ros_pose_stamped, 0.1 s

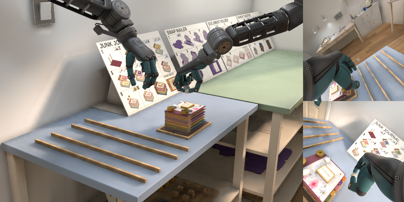R 210 -125 98, 0 0 -100, 88 48 0, 4, tips 18 33 106, 18 59 108, 6 45 63, -10 43 56. L 158 130 194, 0 1 -100, 96 27 0, 33, tips 15 -23 124, 24 -71 125, 6 -71 125, -10 -40 66. Base. Camera -704 787 496, 74 -60 -32, -63 -78 0
right_pose: {position: {x: 0.2104, y: -0.1246, z: 0.0985}, orientation: {x: -0.511, y: -0.860, z: -0.002, w: 0.001}}
right_gripper: {position: 0.0043}
right_thumb: {thumb_x: 0.0181, thumb_y: 0.0329, thumb_z: 0.1062}
right_index: {index_x: 0.0181, index_y: 0.0592, index_z: 0.1080}
right_middle: {middle_x: 0.0064, middle_y: 0.0451, middle_z: 0.0627}
right_ring: {ring_x: -0.0100, ring_y: 0.0429, ring_z: 0.0556}
left_pose: {position: {x: 0.1581, y: 0.1298, z: 0.1937}, orientation: {x: -0.603, y: -0.798, z: -0.002, w: 0.002}}
left_gripper: {position: 0.0331}
left_thumb: {thumb_x: 0.0148, thumb_y: -0.0228, thumb_z: 0.1244}
left_index: {index_x: 0.0242, index_y: -0.0709, index_z: 0.1251}
left_middle: {middle_x: 0.0062, middle_y: -0.0709, middle_z: 0.1254}
left_ring: {ring_x: -0.0099, ring_y: -0.0405, ring_z: 0.0662}
base: {forward: 0.0000, left: 0.0000, turn_left: 0.000}

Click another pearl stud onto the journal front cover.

right_pose: {position: {x: 0.1927, y: -0.0986, z: 0.0925}, orientation: {x: -0.496, y: -0.869, z: -0.003, w: 0.005}}
right_gripper: {position: 0.0000}
right_thumb: {thumb_x: 0.0181, thumb_y: 0.0360, thumb_z: 0.1047}
right_index: {index_x: 0.0196, index_y: 0.0540, index_z: 0.1055}
right_middle: {middle_x: 0.0064, middle_y: 0.0443, middle_z: 0.0632}
right_ring: {ring_x: -0.0099, ring_y: 0.0430, ring_z: 0.0555}
left_pose: {position: {x: 0.1579, y: 0.1299, z: 0.1933}, orientation: {x: -0.603, y: -0.798, z: -0.002, w: 0.002}}
left_gripper: {position: 0.0330}
left_thumb: {thumb_x: 0.0155, thumb_y: -0.0230, thumb_z: 0.1244}
left_middle: {middle_x: 0.0062, middle_y: -0.0707, middle_z: 0.1247}
left_ring: {ring_x: -0.0099, ring_y: -0.0404, ring_z: 0.0655}
base: {forward: 0.0000, left: -0.0001, turn_left: 0.000}
